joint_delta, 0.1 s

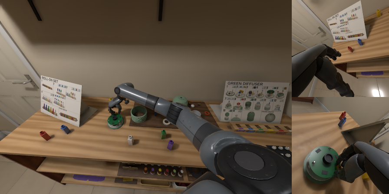R joints 57 29 -46 65 81 -64 -39, 681 -56 65, -1 -1 -100, 32 95 -1, 19, tips 17 29 124, 25 64 124, 6 65 124, -13 40 67. L joints -6 57 37 135 67 -99 20, 427 428 292, 0 1 -100, -100 0 0, 96, tips 17 13 122, 29 -106 123, 6 -107 125, -18 -107 121. Torso joints 705. Base. Head -25 38. Camera 128 -37 612, 71 -33 -62, -43 -90 0

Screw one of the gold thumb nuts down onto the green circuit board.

R573432517318593404248499t500499500i500500500m500499500r500500500 L500500501499500500499500 B500500500 E501500
